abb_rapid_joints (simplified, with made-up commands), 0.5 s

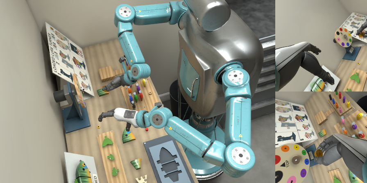R joints 107 9 -112 107 59 -95 -101, 528 -75 182, 95 0 -30, -25 -57 -78, 24, tips 15 26 124, 24 65 125, 6 65 125. L joints 82 67 -73 124 47 -39 44, 535 186 264, 45 -25 -86, -74 43 -51, 96, tips 15 12 123, 21 -106 124, 4 -106 125. Torso joints 333. Base. Camera 550 783 1182, -13 -61 -78, -95 29 -8
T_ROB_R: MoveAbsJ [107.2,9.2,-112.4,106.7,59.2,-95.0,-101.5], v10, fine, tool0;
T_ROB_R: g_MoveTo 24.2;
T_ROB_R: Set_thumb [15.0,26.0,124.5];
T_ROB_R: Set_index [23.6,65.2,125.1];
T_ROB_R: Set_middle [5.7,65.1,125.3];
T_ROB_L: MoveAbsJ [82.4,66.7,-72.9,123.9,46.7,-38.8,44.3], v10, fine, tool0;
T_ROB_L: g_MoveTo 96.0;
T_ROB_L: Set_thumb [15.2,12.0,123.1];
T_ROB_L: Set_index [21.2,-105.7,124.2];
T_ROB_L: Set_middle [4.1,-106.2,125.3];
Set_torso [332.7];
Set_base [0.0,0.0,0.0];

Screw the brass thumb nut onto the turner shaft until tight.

T_ROB_R: MoveAbsJ [106.6,8.8,-119.4,99.8,42.6,-90.7,-97.0], v150, fine, tool0;
T_ROB_R: g_MoveTo 9.5;
T_ROB_R: Set_thumb [16.2,41.8,120.4];
T_ROB_R: Set_index [22.5,58.6,124.1];
T_ROB_R: Set_middle [6.0,56.3,122.2];
T_ROB_L: MoveAbsJ [82.3,66.8,-72.9,124.0,46.4,-38.7,44.4], v10, fine, tool0;
Set_torso [333.6];
